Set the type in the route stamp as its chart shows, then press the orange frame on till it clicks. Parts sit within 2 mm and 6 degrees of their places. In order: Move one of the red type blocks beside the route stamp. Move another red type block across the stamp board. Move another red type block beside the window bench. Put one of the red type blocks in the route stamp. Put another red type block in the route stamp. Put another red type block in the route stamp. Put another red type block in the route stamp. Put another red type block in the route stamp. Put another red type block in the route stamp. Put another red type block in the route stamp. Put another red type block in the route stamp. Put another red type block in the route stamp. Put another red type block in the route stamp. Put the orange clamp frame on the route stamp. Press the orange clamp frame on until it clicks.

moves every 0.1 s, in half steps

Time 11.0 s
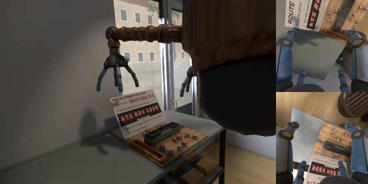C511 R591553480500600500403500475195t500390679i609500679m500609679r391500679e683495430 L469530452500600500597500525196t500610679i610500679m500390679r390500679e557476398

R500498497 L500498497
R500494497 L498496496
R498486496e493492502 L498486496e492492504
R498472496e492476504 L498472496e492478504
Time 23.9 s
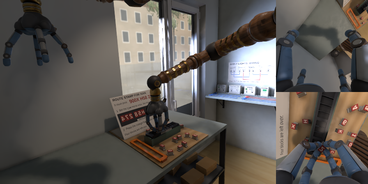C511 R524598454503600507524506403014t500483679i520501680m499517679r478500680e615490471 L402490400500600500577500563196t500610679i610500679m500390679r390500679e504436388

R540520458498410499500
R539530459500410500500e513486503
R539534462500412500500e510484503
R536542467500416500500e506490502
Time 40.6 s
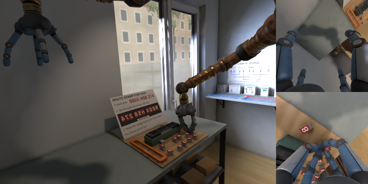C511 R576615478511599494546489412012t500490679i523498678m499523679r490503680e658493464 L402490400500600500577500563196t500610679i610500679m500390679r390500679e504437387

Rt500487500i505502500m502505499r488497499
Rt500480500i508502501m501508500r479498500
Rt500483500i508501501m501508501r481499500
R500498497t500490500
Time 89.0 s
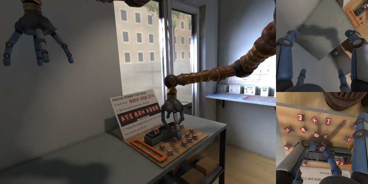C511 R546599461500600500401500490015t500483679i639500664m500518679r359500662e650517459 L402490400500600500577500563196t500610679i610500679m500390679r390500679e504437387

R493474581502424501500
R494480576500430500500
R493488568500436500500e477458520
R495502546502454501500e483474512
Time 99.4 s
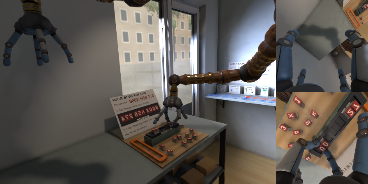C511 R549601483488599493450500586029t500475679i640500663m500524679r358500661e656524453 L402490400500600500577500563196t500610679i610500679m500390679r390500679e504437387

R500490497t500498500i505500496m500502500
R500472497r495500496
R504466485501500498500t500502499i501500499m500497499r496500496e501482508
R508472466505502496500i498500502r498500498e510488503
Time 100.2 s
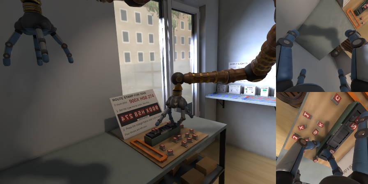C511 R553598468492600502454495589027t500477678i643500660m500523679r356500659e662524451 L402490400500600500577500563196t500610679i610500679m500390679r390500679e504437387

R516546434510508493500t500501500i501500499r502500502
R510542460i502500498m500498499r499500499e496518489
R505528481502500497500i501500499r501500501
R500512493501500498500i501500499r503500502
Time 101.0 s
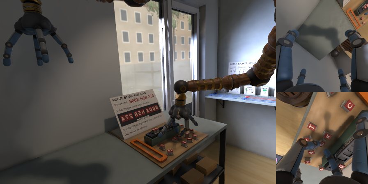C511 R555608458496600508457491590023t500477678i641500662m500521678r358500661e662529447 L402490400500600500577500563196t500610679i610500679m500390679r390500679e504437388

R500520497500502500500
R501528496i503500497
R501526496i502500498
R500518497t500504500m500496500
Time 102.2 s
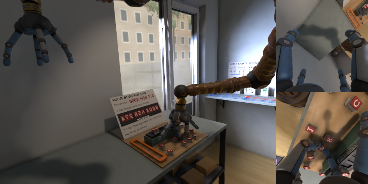C511 R556614458496600508458492590015t500482679i644500659m500517679r355500659e662532445 L402490400500600500577500563196t500610679i610500679m500390679r390500679e504437388

R501462486500482500500i496500503r502500502
R498452473500464500500t500502499i499500500r501500501
R493462457500448500500i501500499r503500502e493454532
R481480440500432500500i499500501r501500501
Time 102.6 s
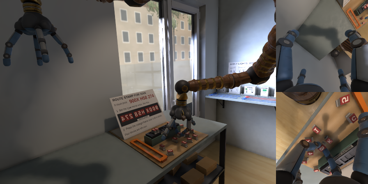C511 R555607453494600506437491577015t500482679i641500661m500517679r358500661e663525450 L402490400500600500577500563196t500610679i610500679m500390679r390500679e504437388

R469498426500420500500
R464514419500416500500r502500501
R468524420500418500500r501500500
R478528437500436500500e452484523
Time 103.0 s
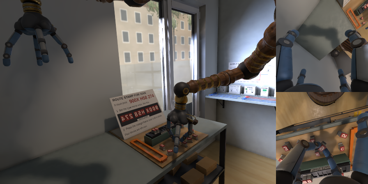C511 R548609436492600503404491526015t500482679i639500663m500517679r360500663e654520456 L402490400500600500577500563196t500610679i610500679m500390679r390500679e504437387

R488530463498464499500r501500501
R495522484498486499500t500501500m500499500r501500501
R499510494t500499500m500499500
R500500497499500502500m500501500
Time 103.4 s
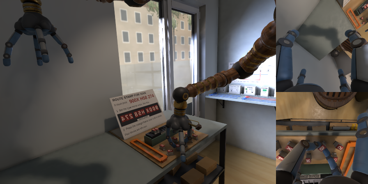C511 R546614431492600501401492509016t500482679i639500663m500518679r361500663e649519458 L402490400500600500577500563196t500610679i610500679m500390679r390500679e504437388

R500498497t500498500m500502500
hold
Ri501500499m500502500r499500499
R500488497t500497500i504500497m500504500r496500497
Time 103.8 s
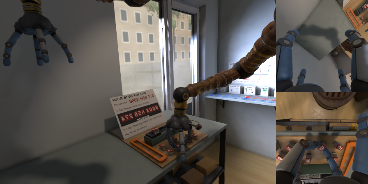C511 R546614431492600500401492509020t500480679i639500663m500519679r361500663e650519458 L402490400500600500577500563196t500610679i610500679m500390679r390500679e504437387

R500468497500502500500i505500496r495500496
R501462498501514498500t500496500i504500496m500505500r496500496
R501468498501534498500t500495500i502500498m500506500r497500498
R498480496500552497500i504500496
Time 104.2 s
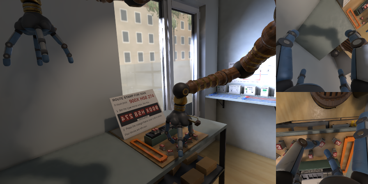C511 R546608431492600502403492521030t500475679i641500662m500525679r355500658e651519457 L402490400500600500577500563196t500610679i610500679m500390679r390500679e504437387

R497486498498568496500i505500496r499500499e491544478
R498492496498578496500t500499500e491552473
R498494496498580496500e492556468
R498496496498580496500
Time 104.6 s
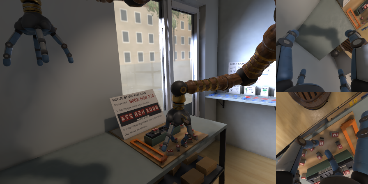C511 R546605431496600503429495570035t500473679i646500658m500528679r355500658e650530451 L402490400500600500577500563196t500610679i610500679m500390679r390500679e504437387

R498496499498580496500
R500498497497578498500
R498502496497574498500e490552460
R500508497497564498500
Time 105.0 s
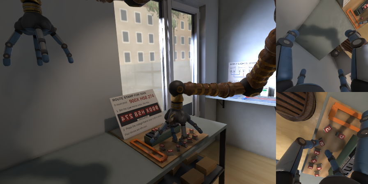C511 R546605431499600501480499598035t500472679i646500658m500528679r355500658e650543442 L402490400500600500577500563196t500610679i610500679m500390679r390500679e504437388

R498512499498546499500
R498512496500526500500
R500506497501510498500
hold
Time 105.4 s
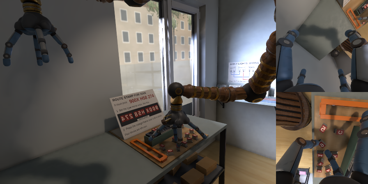C511 R546608431500600499504501600035t500472679i646500658m500528679r355500658e649549437 L402490400500600500577500563196t500610679i610500679m500390679r390500679e504437388

hold
R500498497502500501500
hold
hold
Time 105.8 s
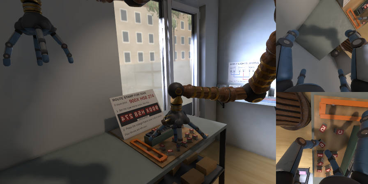C511 R546608431500600500504500600035t500472679i646500658m500528679r355500658e649549437 L402490400500600500577500563196t500610679i610500679m500390679r390500679e504437388

R501512498
R503526500t500501500m500499500
R504530498t500502499i498500502m500498499r502500502
R501524498t500501500i500500499m500499500r499500500
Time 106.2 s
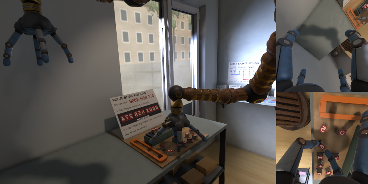C511 R546612432500600500504500600034t500473679i646500658m500527679r355500658e650550435 L402490400500600500577500563196t500610679i610500679m500390679r390500679e504437388

R500512497
hold
Ri505500496
Rt500505500i504500496m500495500
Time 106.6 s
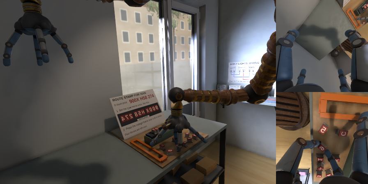C511 R546614432500600500504500600033t500474679i643500661m500527679r354500657e650550435 L402490400500600500577500563196t500610679i610500679m500390679r390500679e504437388

Ri504500496
Rt500505500m500495500
Rt500505500m500495500
Rt500501500m500497500
Rt500501499i504500497m500497498r502500502
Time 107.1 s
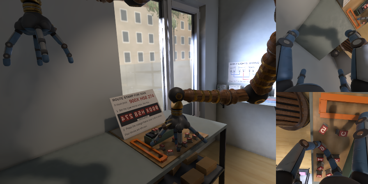C511 R546614432500600500504500600023t500479680i641500662m500522680r354500657e650550435 L402490400500600500577500563196t500610679i610500679m500390679r390500679e504437388

R502490501i502500498r503500503e497492510
R501476508500496500500
R502462530500488500500i499500501m500499499r502500502
R508454559500476500500t500502499i497500502r502500501
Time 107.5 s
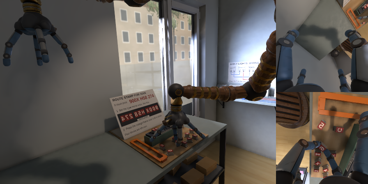C511 R547608437500600500498500600023t500479679i643500660m500522679r357500660e650547438 L402490400500600500577500563196t500610679i610500679m500390679r390500679e504437388

R511454581500468500500
R512456593500464500500
R511458594500464500500i499500501m500498499r502500502e506434548
R511458594500464500500e506434545
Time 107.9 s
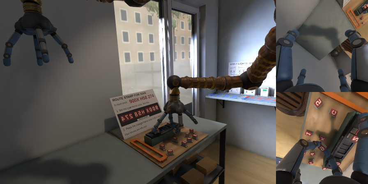C511 R549599457500600500471500596023t500479679i640500663m500522679r359500662e653534448 L402490400500600500577500563196t500610679i610500679m500390679r390500679e504437388

R511460594500464500500e502438540
R511462594500464500500e500442536
R511468591502464501500e497448530
R511478587502468501500e493456525
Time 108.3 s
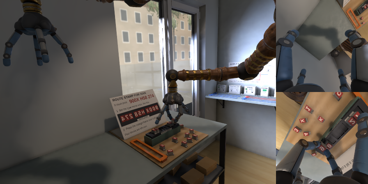C511 R552592478500600500446500584023t500479679i639500663m500522679r360500663e654521456 L402490400500600500577500563196t500610679i610500679m500390679r390500679e504437387

R508494569502476501500
R504512538502484501500
R502526514
R502532501
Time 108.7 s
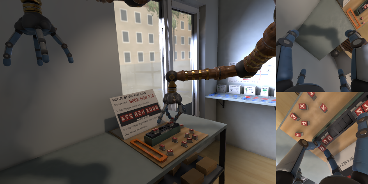C511 R552596486499600500437500578023t500479679i639500663m500522679r361500663e653518457 L402490400500600500577500563196t500610679i610500679m500390679r390500679e504437387

R501524498501500498500
R500510497
hold
hold
hold
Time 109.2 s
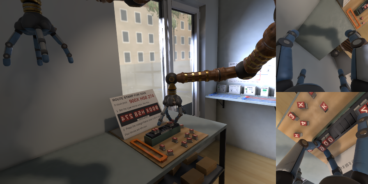C511 R553599486500600500437500578023t500479679i639500663m500522679r361500663e653520457 L402490400500600500577500563196t500610679i610500679m500390679r390500679e504437387

hold
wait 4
R501498496500498500500
R501500496500496500500
R501502498
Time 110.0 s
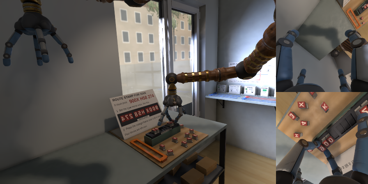C511 R553599486500600500436500577023t500479679i639500663m500522679r361500663e653520457 L402490400500600500577500563196t500610679i610500679m500390679r390500679e504437387

hold
R500502497
R500504497
R500504497
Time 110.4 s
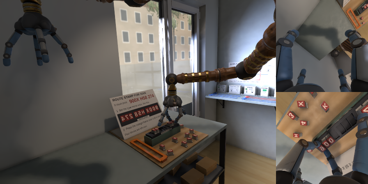C511 R553600486500600500436500577023t500479679i639500663m500522679r361500663e653520456 L402490400500600500577500563196t500610679i610500679m500390679r390500679e504437387

R501504496
R501504496
R500502497
hold
hold
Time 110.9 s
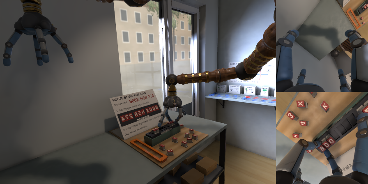C511 R553601486500600500436500577024t500478679i639500663m500522679r361500663e653521456 L402490400500600500577500563196t500610679i610500679m500390679r390500679e504437387

Rm500499500
Rt500499500m500499500
Rm500501500
Rt500498500m500502500
Rt500498500m500503500
Rt500498500
Rt500498500i503500497r497500497
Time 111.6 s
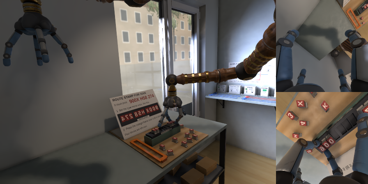C511 R553601486500600500436500577029t500476679i639500663m500525679r360500663e653521456 L402490400500600500577500563196t500610679i610500679m500390679r390500679e504437387

Ri505500496r495500496
R500488497t500497500i506500495m500503500r495500496
R501470498500498500500t500497500r497500497
R508466503499488502500r499500499e507478508
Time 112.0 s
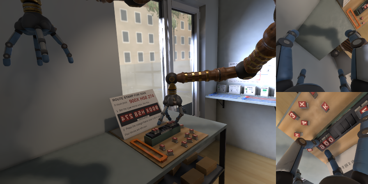C511 R553597486500600500435500576035t500473679i645500658m500527679r357500660e653520456 L402490400500600500577500563196t500610679i610500679m500390679r390500679e504437387

R519478512495474506500i501500499r498500498e516478505
R531496522491458508500r495500496e524470505
R542512530487444510500r496500496e521472506
R546520535485438509500r498500498e512482504
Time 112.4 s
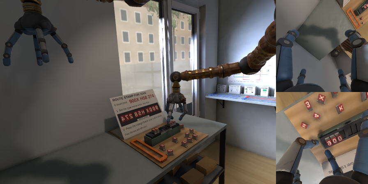C511 R560598492495599491413500548036t500472679i645500658m500528679r354500658e659514457 L402490400500600500577500563196t500610679i610500679m500390679r390500679e504436388

R546528535484436508500e496494505
R546532535482436507500e481496508
R536534525488450503500
R522534514492468501500
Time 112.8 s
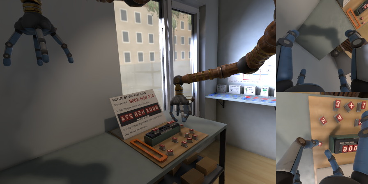C511 R569606498498598478400500509036t500472679i646500658m500528679r354500657e657513458 L402490400500600500577500563196t500610679i610500679m500390679r390500679e504437387

R510524503497484500500
hold
hold
R500498497
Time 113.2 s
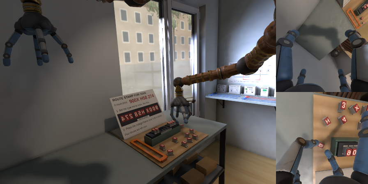C511 R570608499498597477400499505036t500472679i646500658m500528679r354500657e656514458 L402490400500600500577500563196t500610679i610500679m500390679r390500679e504437387

hold
R500510497501498498500
R501522496t500501500m500499500
R501528496500498500500t500502499i499500501m500497499r502500502
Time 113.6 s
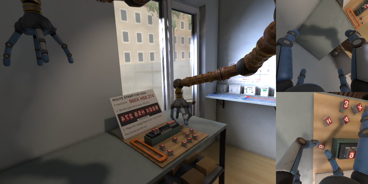C511 R570611499499597477400500504035t500473679i646500658m500527679r354500657e655515458 L402490400500600500577500563196t500610679i610500679m500390679r390500679e504437387

R501524498t500501500i501500500m500499500r501500500
R500514497t500505500m500495500
R500504497r499500499
Rt500505500m500495500
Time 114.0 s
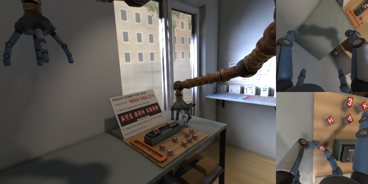C511 R570615499499597477400500503026t500477679i645500658m500523679r354500657e654517457 L402490400500600500577500563196t500610679i610500679m500390679r390500679e504437387

R500498497t500505500m500495500
Rt500501499m500498499
Rt500501499i499500501m500497498r503500503
R498482496500504500500i498500501r505500504
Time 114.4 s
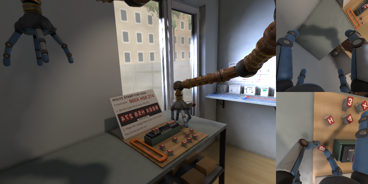C511 R570614499499597477400500504024t500478679i644500659m500522679r355500659e654517457 L402490400500600500577500563196t500610679i610500679m500390679r390500679e504437387

R495458494500510500500i498500502m500498499r505500504e504480508
R482436484503524500500i498500501r504500503
R468422473503540500500i496500503
R456424461503550500500t500502499i499500501
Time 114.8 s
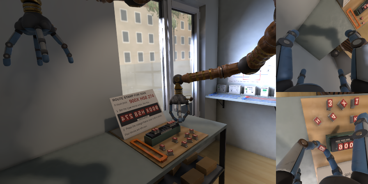C511 R565600495494598480403500526024t500478679i637500665m499522679r360500662e658513458 L402490400500600500577500563196t500610679i610500679m500390679r390500679e504437387

R450434457503552500500e500492503
R444454452501550498500
R435474447501546498500
R428488440501546498500
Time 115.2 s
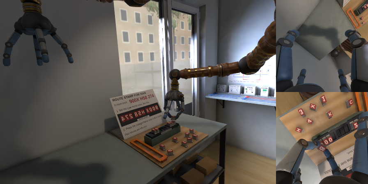C511 R552592485489598486420500560024t500478679i642500661m499522679r360500662e658513458 L402490400500600500577500563196t500610679i610500679m500390679r390500679e504437387

R423492436501548498500e459522504
R423492436501548498500e452520506
R422490435501548498500e446524504 L501498496
R429494438501544498500e443526502
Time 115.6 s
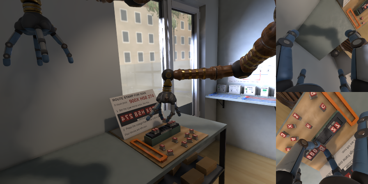C511 R535591472487599491447501585024t500478679i642500661m499522679r360500662e648518459 L402490400500600500577500563196t500610679i610500679m500390679r390500679e504437387

R436500446501538498500e446524501
R455512460500528500500e458522498
R476522479502514501500e475520493
R493528492502504501500e489518491
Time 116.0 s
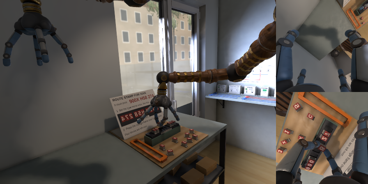C511 R526594465486599494462500593024t500478679i642500661m499522679r360500662e640523458 L402490400500600500577500563196t500610679i610500679m500390679r390500679e504437388

R499530494e493516492
R501520496
R500506497
hold
